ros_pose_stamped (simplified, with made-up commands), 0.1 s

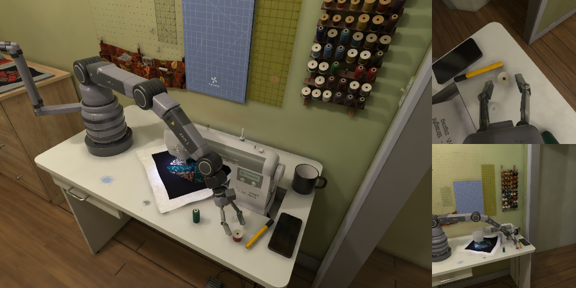R 612 380 53, 54 24 -80, 40 -92 0, 45. Camera 1042 178 690, -77 24 -58, 29 96 2
pose: {position: {x: 0.6118, y: 0.3797, z: 0.0527}, orientation: {x: -0.929, y: -0.195, z: -0.306, w: 0.066}}
gripper: {position: 0.0446}

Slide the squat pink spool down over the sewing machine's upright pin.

pose: {position: {x: 0.6137, y: 0.3803, z: 0.0487}, orientation: {x: -0.929, y: -0.195, z: -0.306, w: 0.066}}
